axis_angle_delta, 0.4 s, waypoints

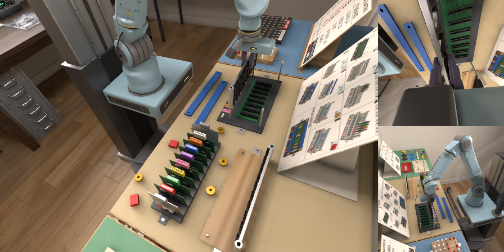R 472 65 144, 0 0 -100, 100 -1 0, 13. Base. Camera 629 -546 567, -37 53 -76, 88 46 -11

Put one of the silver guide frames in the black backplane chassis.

position: -0.1 0.0 -5.7; rotation: -0.37 -0.51 0.77 0.1; gripper: 0.0
